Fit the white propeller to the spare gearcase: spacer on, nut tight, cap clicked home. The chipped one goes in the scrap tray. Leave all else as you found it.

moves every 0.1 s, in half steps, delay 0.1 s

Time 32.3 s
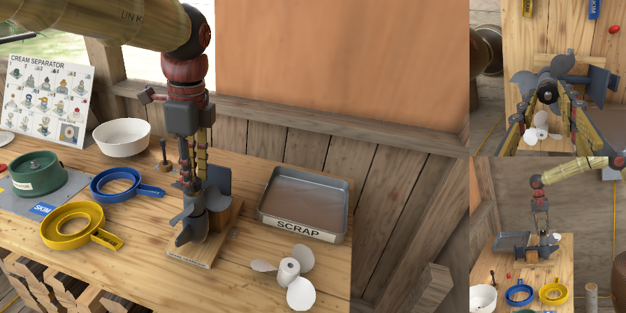C534 R481592369501600500505500600035e441499275

R497498499501388502500
R496498498501388502500
R496498498501390502500
R498498497501390502500
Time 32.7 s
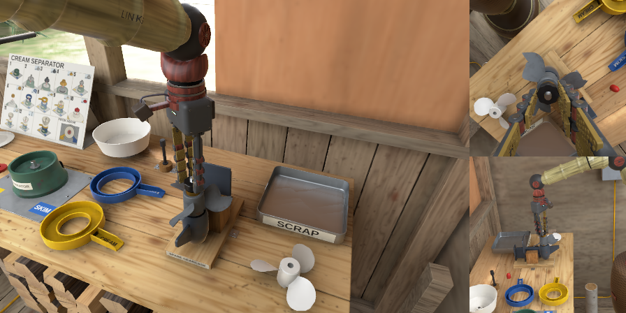C534 R481592369501600500437501578035e441499275

R498498497501388502500
R498498497501388502500
R498498497499388503500
R498498497499390503500
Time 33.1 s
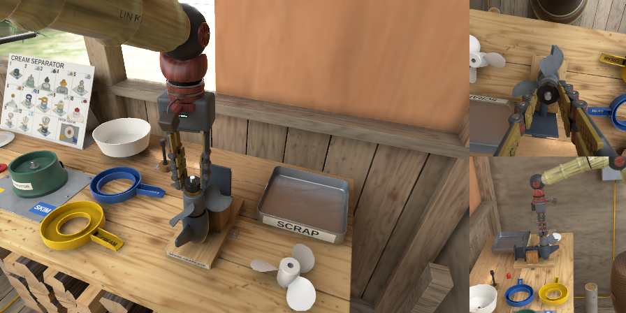C534 R481592370501600501400501496035e441498275

R498498497499390503500
R498498497499388503500
R498498497498388501500
R498498497500390500500
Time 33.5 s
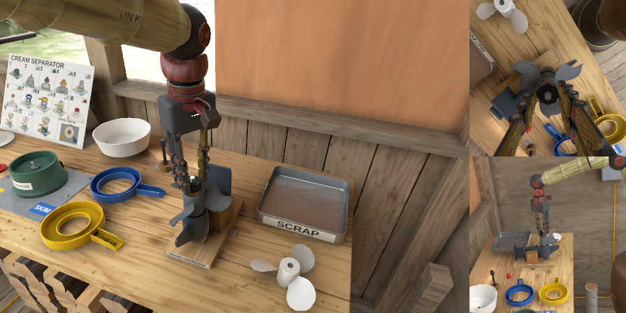C534 R481592370500600501435501424035e441498275

R498498497500390500500
R499498498498388501500
R499498498498388501500
R501498497500388500500
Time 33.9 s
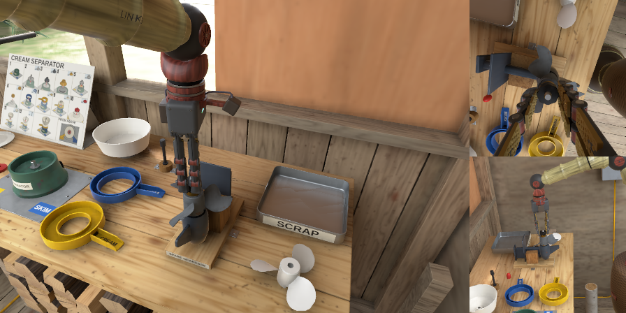C534 R481592370500600500502500400035e441499275

R501498497500388500500
R499498498500396500510
R499498498500436500500
R499498498500476500500
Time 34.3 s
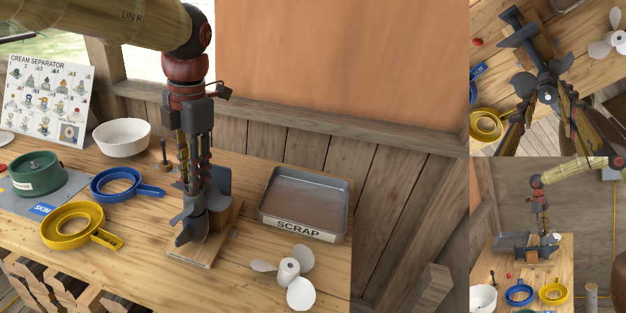C534 R481592369500600500573500432035e441499275

hold
hold
hold
R500496496500508500500
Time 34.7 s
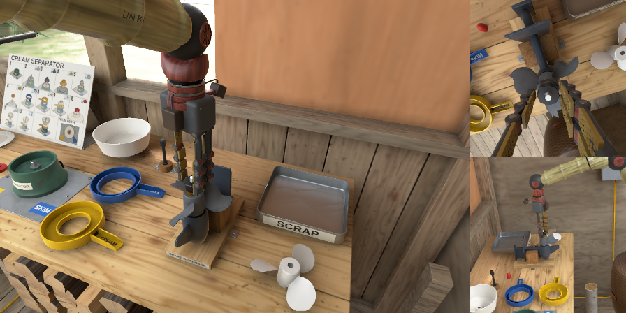C534 R481592370500600499580500440045e441499276

R500496496500546500500
R499496498502588499500
R499496498502608499500
R499496498500610500500
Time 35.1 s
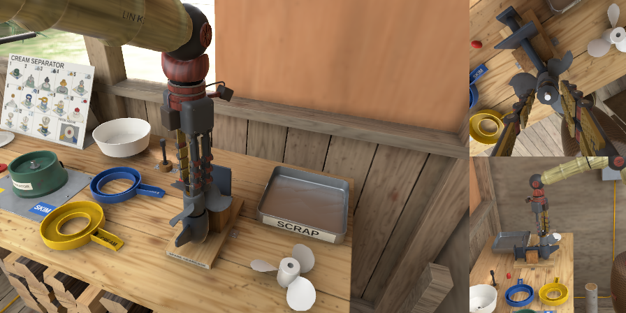C534 R481592369500600500547500412045e441499275

R499496498500610500500
R499496498499612498500
R499498498499612498500
R499498498500612500500
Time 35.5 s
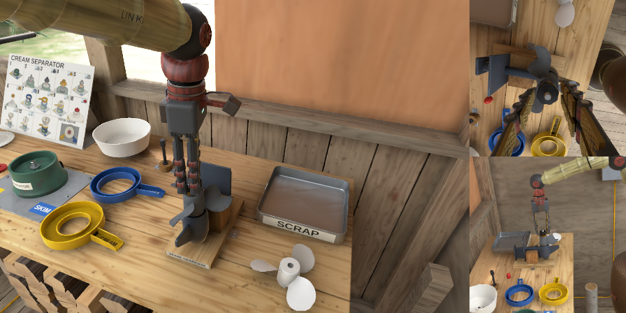C534 R481592369500600500467500406045e441499275

R499496498500610500500
R501496497500610500500
R501496497500612500500
R499498498500612500500
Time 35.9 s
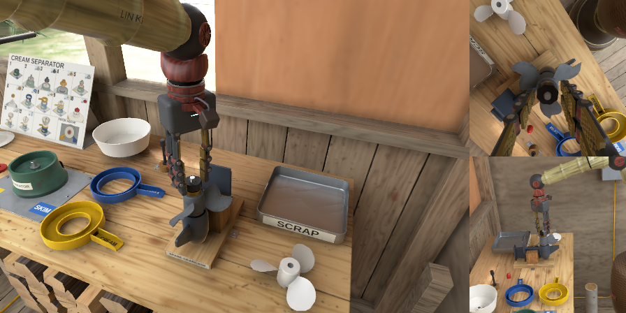C534 R481592369500600500408500460045e441499275

R499496498499610498500
R498496497499610498500
R498496497500612500500
R499498498500612500500
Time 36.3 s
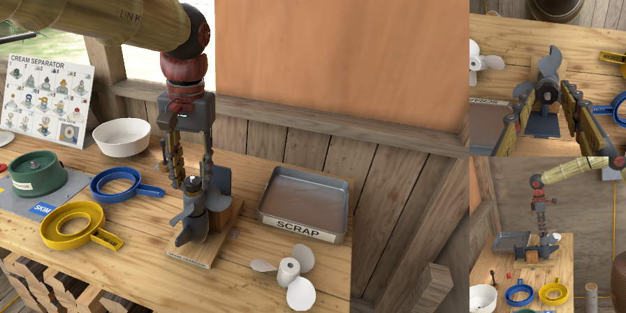C534 R481592369501600500409501540045e441498275

R501498497500610500500
R499498498500610500500
R498496497500612500500
R499496498500612500500
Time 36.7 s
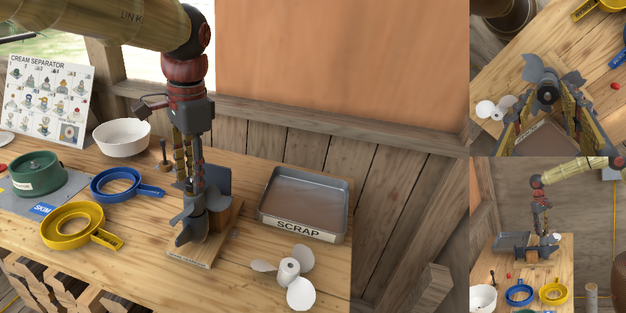C534 R481592370500600500458500591045e441499275

R499496498500610500500
R499498498499610498500
R498496497499612498500
R498496497500612500500
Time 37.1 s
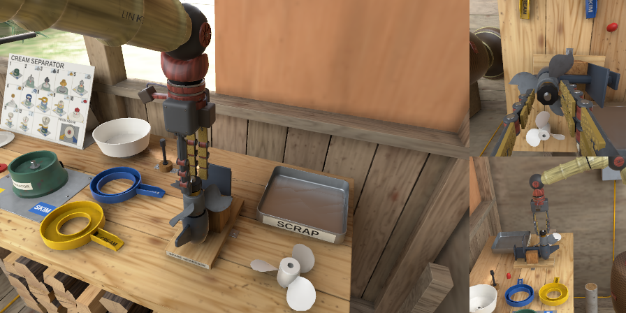C534 R481592370500600499539500592045e441499276

R501496497500610500500
R501498497500610500500
R499498498499612498500
R498498497499604498481
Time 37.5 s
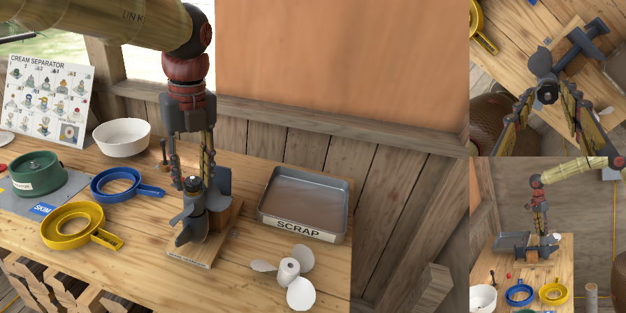C534 R481592369499600500597501524045e441499276

R499496498502564499500
hold
R499496498500502500500
hold
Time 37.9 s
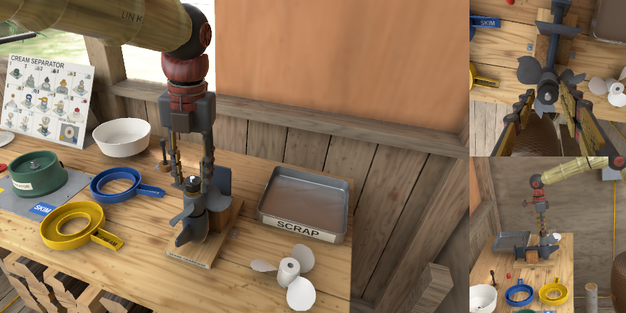C534 R481592369500600500599500485044e441499275

hold
hold
hold
hold
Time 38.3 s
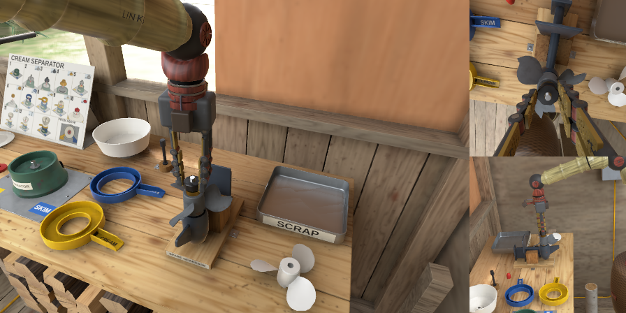C534 R481592370500600500599500485036e441499276

R498498497500454500500
R498498497500408500500
R498498497500390500500
R499498498501390502500
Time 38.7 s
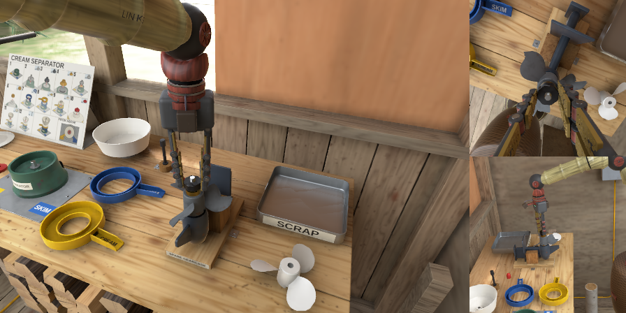C534 R481592370500600499596500528035e441499275

R499498498501388502500
R499498498501388502500
R499498498501390502500
R499498498501390502500
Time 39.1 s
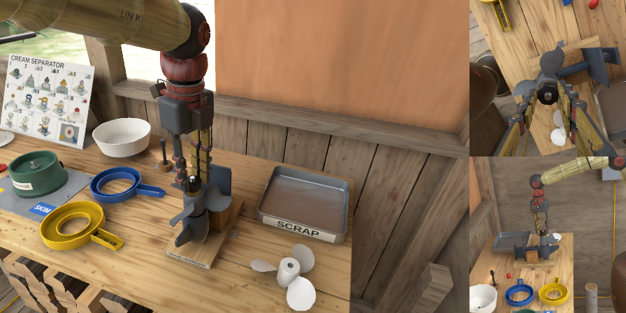C534 R481592369500600500544500590035e441499275

R499498498501388502500
R499498498500388500500
R499498498500390500500
R499498498501390502500
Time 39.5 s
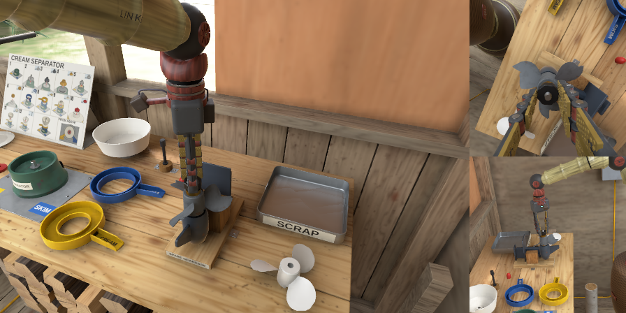C534 R481592369501600500464501593035e441499275

R499498498501388502500
R499498498501388502500
R499498498501388502500
R497498499501388502500
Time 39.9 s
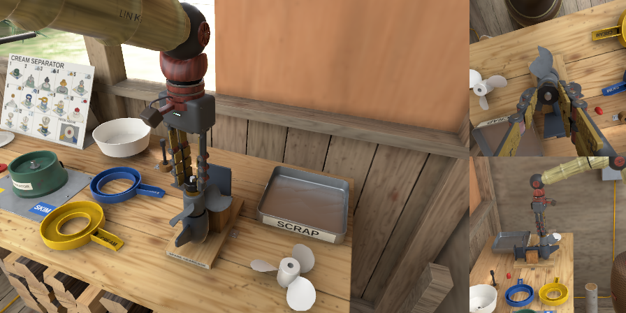C534 R481592369501600500407501537035e441499275

R497498499501390502500
R497498499499390503500
R497498499499388503500
R497496499499388503500
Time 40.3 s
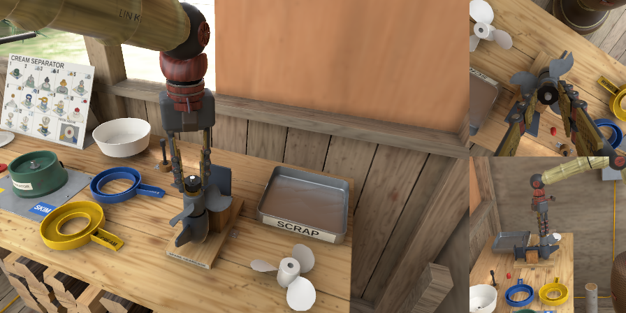C534 R481592369501600500410501457035e441499275

R496496498501390502500
R496496498501390502500
R498496497499388503500
R498496497498388501500
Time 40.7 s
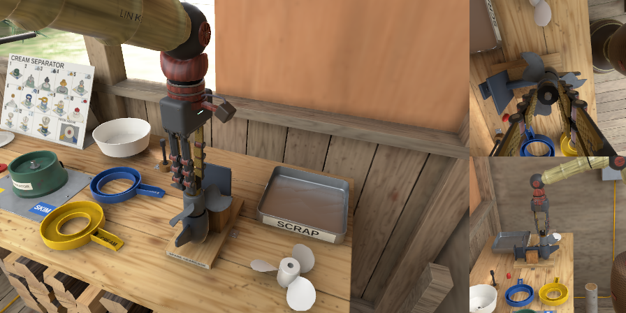C534 R481592370500600501461501408035e441498275

R498496497500390500500
R498496497500390500500
R498496497500388500500
R498498497500396500510
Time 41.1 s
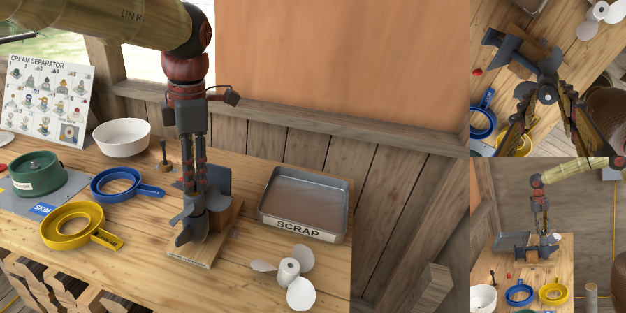C534 R481592370500600500551500414035e441499275

R498498497500434500500
hold
hold
R499496498500500500500
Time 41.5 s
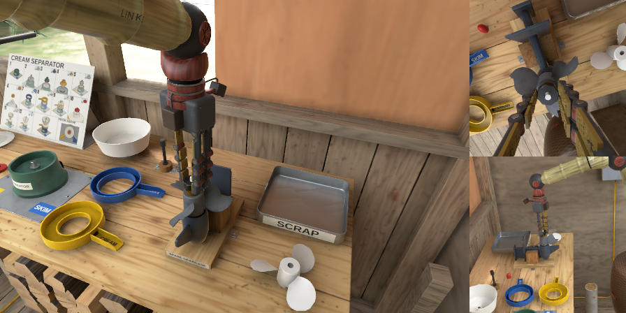C534 R481592369500600500580500440040e441499275

hold
R499496498500508500500
R499496498500546500500
R499496498500588500500
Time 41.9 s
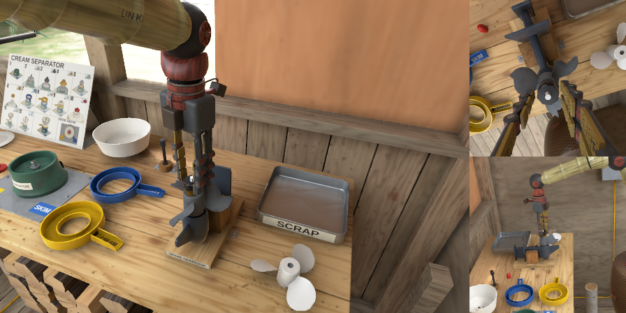C534 R481592370500600500576500435045e441499275

R499498498500608500500
R501498497500610500500
R501496497500610500500
R498496497499612498500
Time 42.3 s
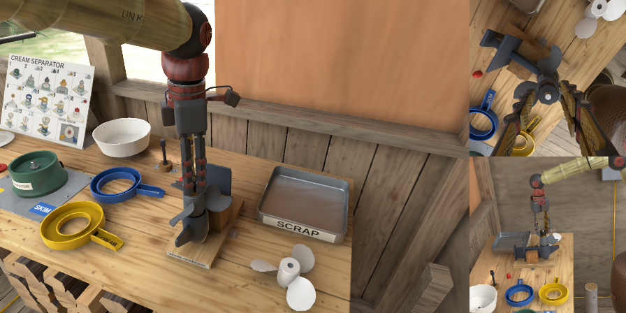C534 R481592370499600500508500400045e441499275

R498498497499612498500
R499498498500610500500
R499496498500610500500
R499496498499612498500
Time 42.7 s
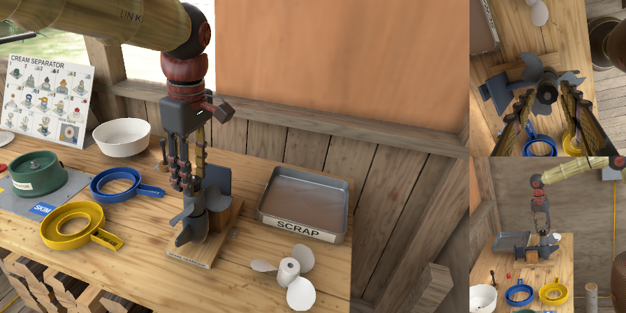C534 R481592369500600500432500426045e441499275

R499496498499612498500
R499496498500610500500
R501496497500610500500
R501498497500612500500
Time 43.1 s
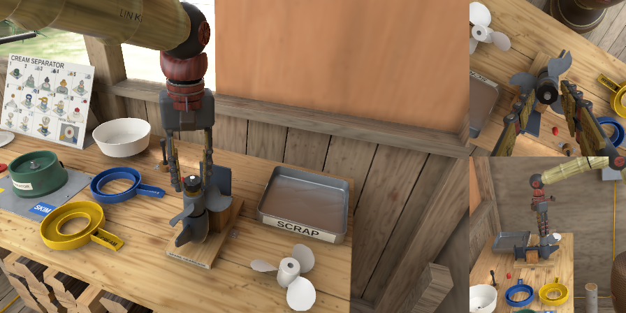C534 R481592370500600500401500490045e441499275

R498498497500612500500
R498498497500610500500
R499496498499610498500
R499496498499612498500
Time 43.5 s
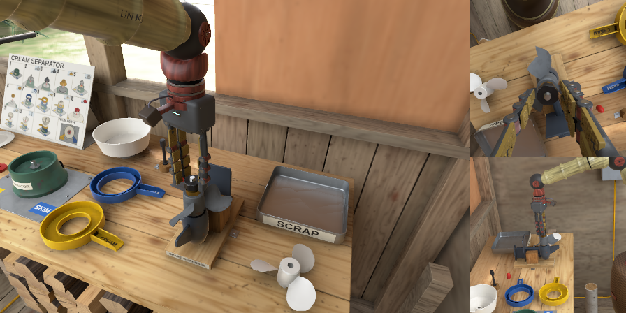C534 R481592369500600500425500566045e441499275

R499496498500612500500
R500498496500610500500
R500496496500610500500
R499496498500612500500
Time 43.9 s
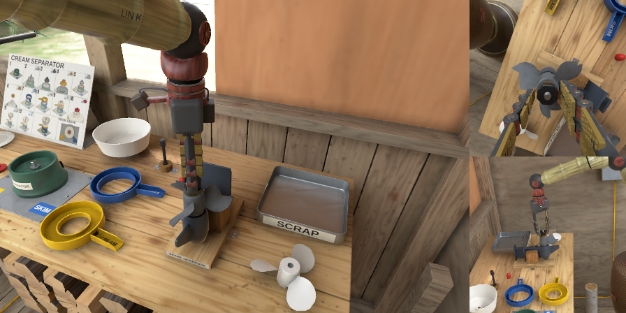C534 R481592369500600499509501600045e441499275

R499496498499612498500
R499498498499610498500
R499498498502610499500
R499498498502612499500
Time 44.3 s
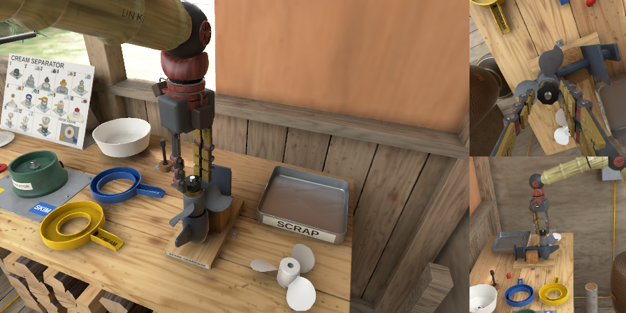C534 R481592370500600499579500561045e441499275

R498496497500612500500
R499496498500602500481
R499496498500564500500
hold
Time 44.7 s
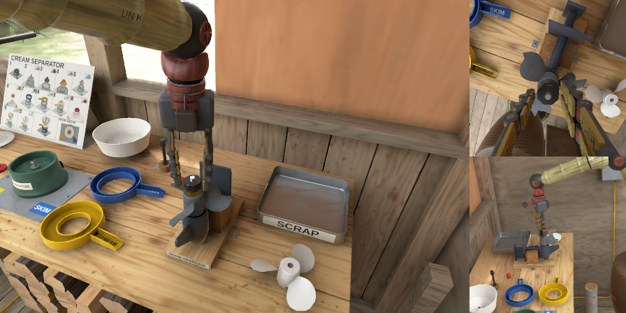C534 R481592370500600500599500489045e441499275

hold
hold
hold
hold
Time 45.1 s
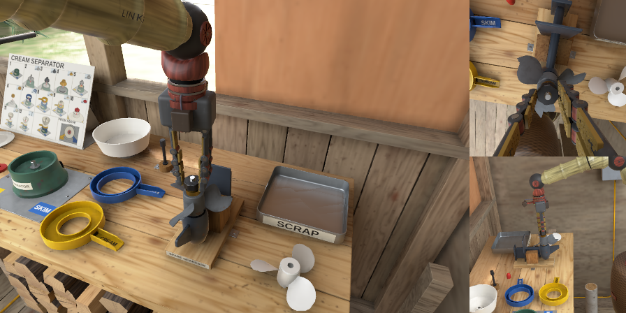C534 R481592369499600500599501485036e441499275

hold
hold
R499498498500454500500
R499498498500408500500
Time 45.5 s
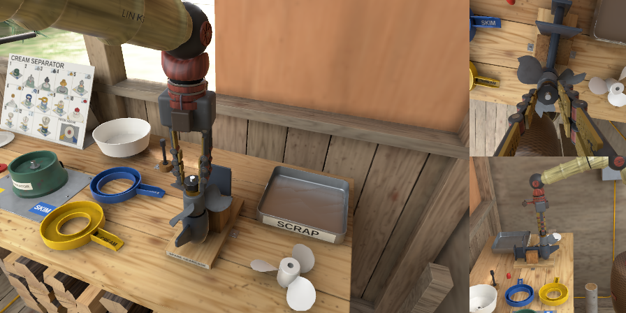C534 R481592369499600500599501485035e441499275

R499498498500390500500
R499498498500390500500
R499498498500390500500
R499498498501388502500
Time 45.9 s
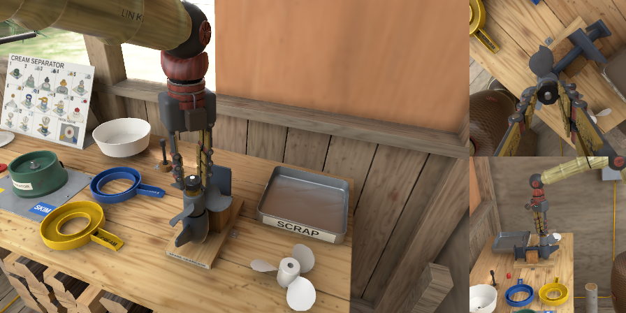C534 R481592369500600499577500564035e441499275

R499498498501388502500
R499498498501388502500
R499498498501390502500
R499498498501390502500
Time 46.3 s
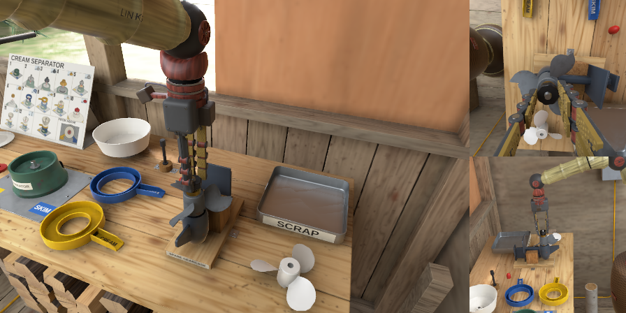C534 R481592369500600500504500600035e441499275

R499498498501388502500
R499498498501388502500
R499498498501390502500
R499498498501390502500
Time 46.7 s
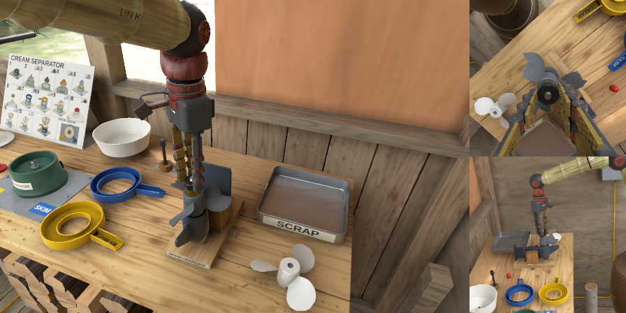C534 R481592369501600500430501571035e441499275

R499498498501388502500
R499498498501388502500
R499498498501388502500
R499498498499390503500
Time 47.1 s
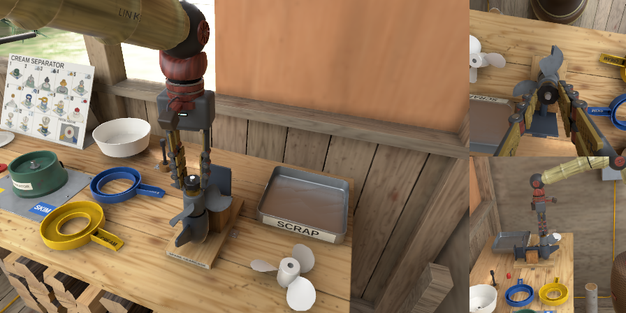C534 R481592369501600500400501496035e440498275

R499498498499390503500
R498498497499388503500
R498496497499388503500
R498496497499390503500
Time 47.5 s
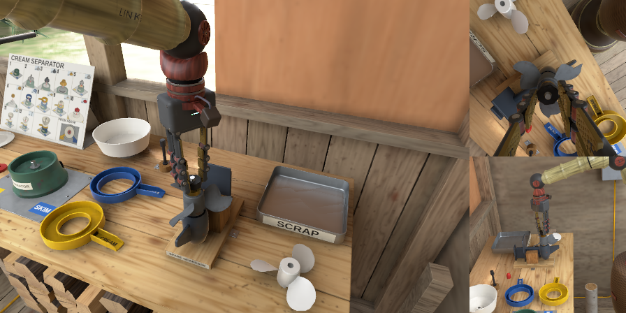C534 R481592370500600501435501424035e441499275

R498496497500390500500
R498496497500388500500
R498496497500388500500
R498496497500388500500
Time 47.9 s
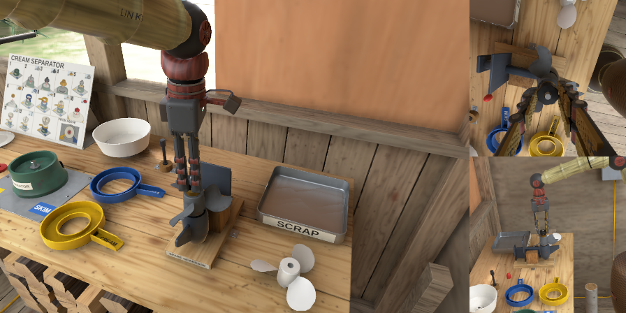C534 R481591370500600500502500400035e441499275

R498498497500388500500
R498498497500396500510
R499498498500436500500
R499498498500476500500
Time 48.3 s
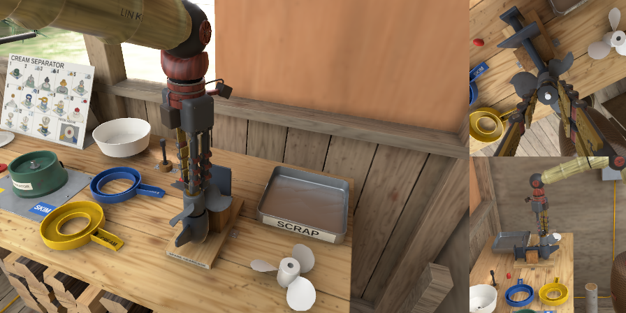C534 R481591370500600500578500437035e441499275

hold
hold
hold
R499496498500508500500
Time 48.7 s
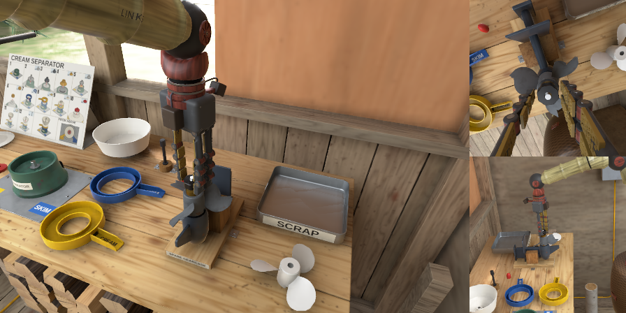C534 R481592370500600500580500440045e441499275

R499496498500546500500
R498496497500586500500
R500496496500606500500
R501496497500608500500
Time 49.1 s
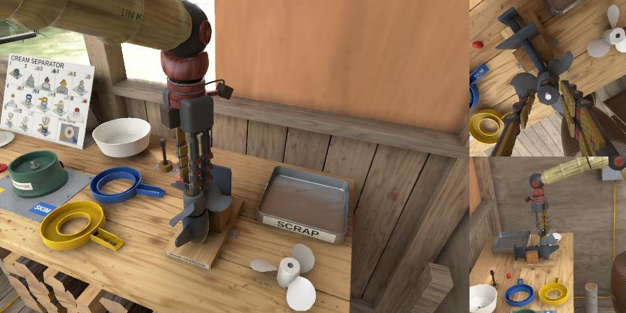C534 R481592370500600500557500418045e441499275

R499498498500608500500
R499498498499608498500
R499496498499610498500
R499496498500610500500
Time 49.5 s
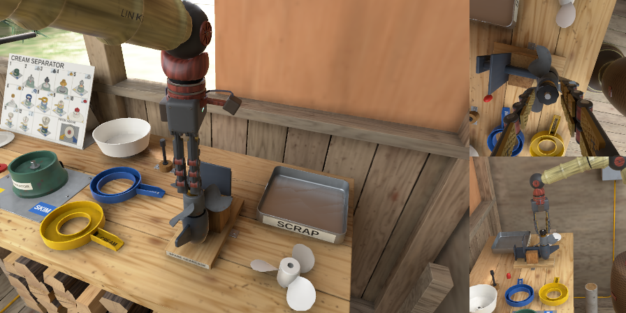C534 R481592369500600500480500402045e441499275

R499496498500608500500
R500498496500608500500
R499498498500608500500
R499496498500610500500
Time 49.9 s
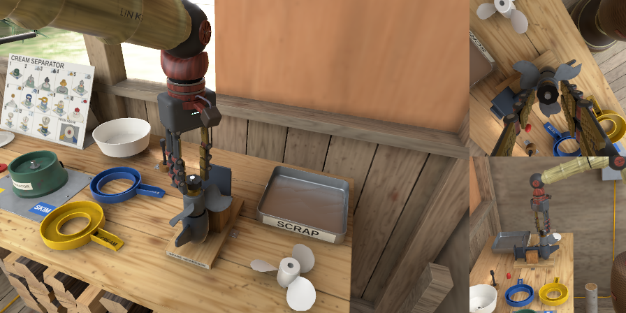C534 R481592369500600501410500456045e441499275

R499496498499610498500
R498496497499608498500
R498498497500608500500
R501498497500608500500
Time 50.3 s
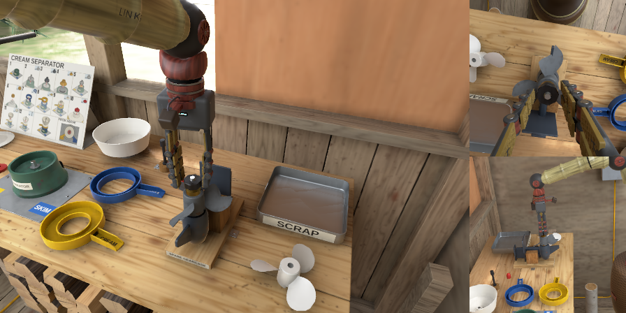C534 R481591370501600500406501535045e441499275

R501496497500610500500
R499496498500610500500
R499496498500608500500
R499498498500608500500
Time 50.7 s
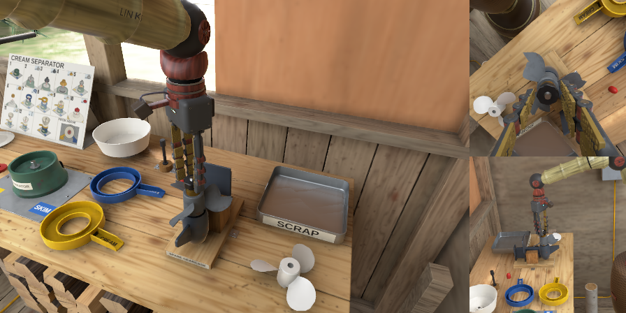C534 R481591369500600500461500592045e441499275

R498498497500608500500
R498496497500608500500
R499496498499610498500
R499496498499610498500
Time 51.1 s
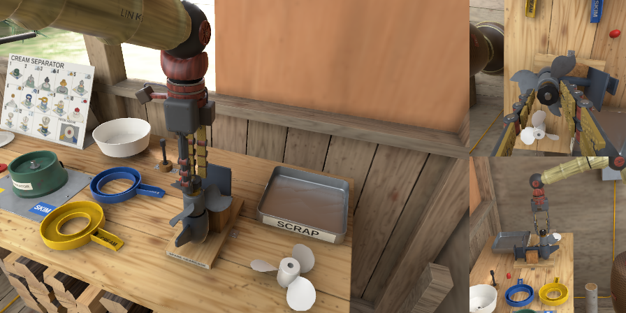C534 R481591369500600500540500592045e441499275

R499498498500608500500
R501496497502600499481
R501496497500562500500
R498496497500522500500
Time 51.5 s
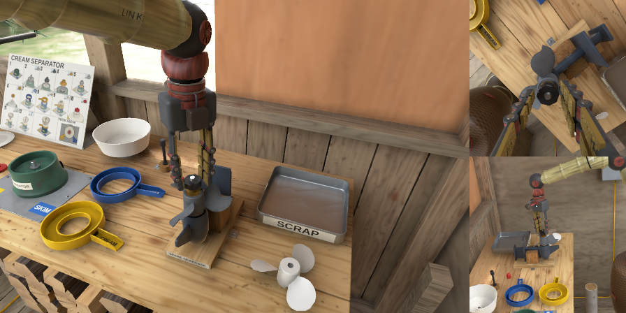C534 R481591369500600500592500540045e441499275

hold
hold
hold
hold
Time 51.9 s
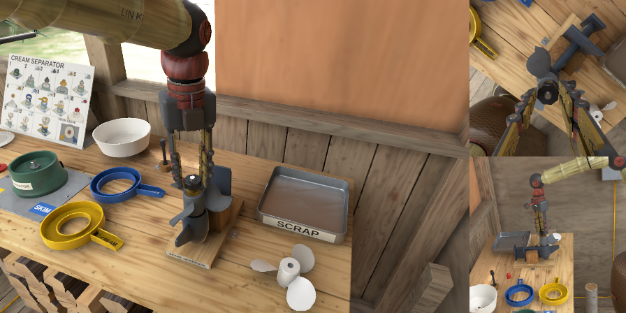C534 R481591369500600500593500537036e441499275

hold
hold
R499498498500454500500
R499498498500410500500
